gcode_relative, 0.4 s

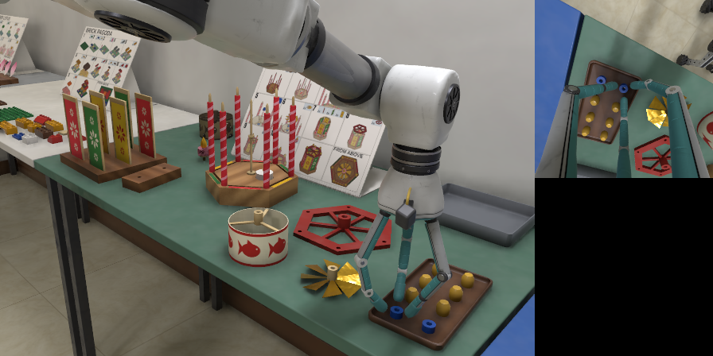R 333 -715 26, 0 0 -100, 28 96 0, 29, tips 0 -20 199, 18 11 199, -18 11 199. Base. Camera -277 -891 448, 78 51 -36, 55 -84 1

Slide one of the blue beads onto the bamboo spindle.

G91 G1 X-0.1 Y0.0 Z-4.1 A0.0 B0.0 C0.0 S17.7
M100 (thumb) 0.0 2.5 -1.0
M100 (index) -3.8 -2.2 -1.0
M100 (middle) 3.8 -2.2 -1.0
